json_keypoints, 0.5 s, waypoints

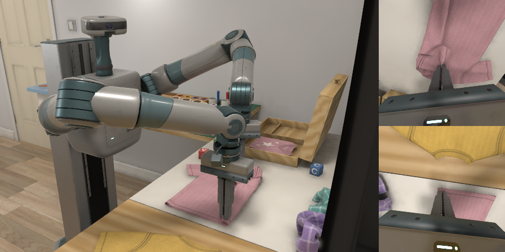R 663 -200 29, 0 1 -100, -100 0 0, 3. L 589 52 36, 0 -1 -100, -87 -50 0, 4. Base. Camera 980 -897 549, -49 80 -33, 85 52 -1
{"right": {"points": [662.5, -201.0, 149.4, 674.2, -200.4, 29.4, 650.9, -200.4, 29.4]}, "left": {"points": [588.4, 52.2, 155.7, 578.2, 45.4, 35.7, 599.4, 57.7, 35.7]}, "base": [0.0, 0.0, 0.000]}

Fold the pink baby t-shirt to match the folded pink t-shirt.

{"right": {"points": [661.2, -201.6, 148.3, 671.5, -201.0, 28.3, 651.0, -201.0, 28.3]}, "left": {"points": [588.2, 59.7, 151.8, 577.4, 52.6, 31.8, 599.7, 65.6, 31.8]}}
